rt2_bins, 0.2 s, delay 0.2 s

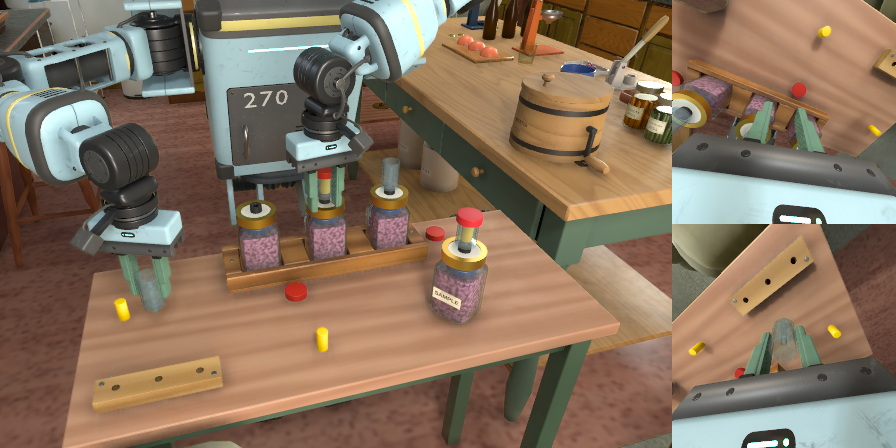R 529 -300 142, 1 -1 -100, -38 -93 0, 33. L 451 -15 200, -1 -1 -100, 18 -98 0, 32. Base. Camera 1166 -198 627, -81 23 -54, 27 96 0

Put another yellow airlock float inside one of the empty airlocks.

0 105 152 141 128 128 128 207 156 121 104 128 128 132 180 128 128 128
